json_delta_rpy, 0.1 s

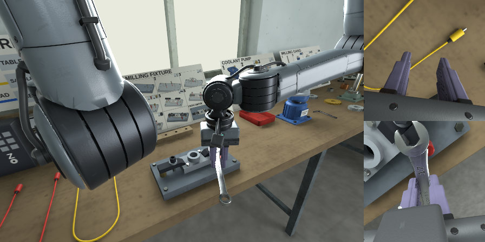R 106 -42 80, 0 0 -100, -46 -89 0, 18. L 319 282 112, 0 0 -100, 63 -78 0, 40. Base. Camera -206 190 414, 82 -34 -46, -42 -91 -7

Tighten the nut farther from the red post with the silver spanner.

{"right": {"position": {"x": 0.8, "y": 0.7, "z": 10.0}, "rotation": {"roll": 0.0, "pitch": 0.0, "yaw": 1.0}, "grip": 0.00}}
